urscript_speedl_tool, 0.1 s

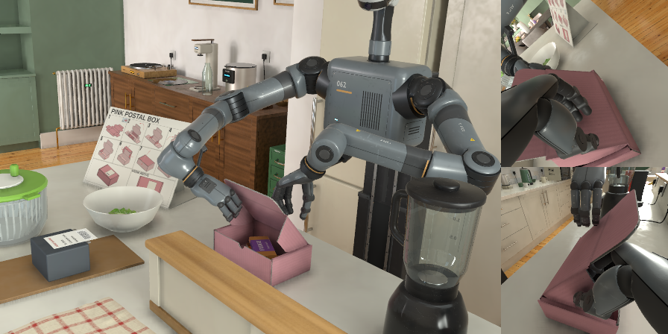R -24 604 1476, 44 80 40, 68 -1 -74, 0, tips 18 37 123, 24 53 122, 6 51 124, -13 51 121. L 138 564 1380, 3 100 -4, 74 -5 -67, 30, tips 17 -23 124, 26 -70 125, 6 -70 125, -15 -70 121. Base. Camera 1644, 1 31 95, 100 -4 0

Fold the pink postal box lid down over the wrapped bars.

speedl(in_tool([0.000, 0.000, 0.000, 0.00, 0.00, 0.00]), a=5) # right
rq_move(255) # right
set_thumb([0.000, 0.000, 0.000]) # right
set_index([0.000, 0.000, 0.000]) # right
set_middle([0.000, 0.000, 0.000]) # right
set_ring([0.000, 0.000, 0.000]) # right
speedl(in_tool([0.000, 0.000, 0.000, 0.00, 0.00, 0.00]), a=5) # left
rq_move(175) # left
set_thumb([0.000, 0.000, 0.000]) # left
set_index([0.000, 0.000, 0.000]) # left
set_middle([0.000, 0.000, 0.000]) # left
set_ring([0.000, 0.000, 0.000]) # left
set_base([0.000, 0.000, 0.00])
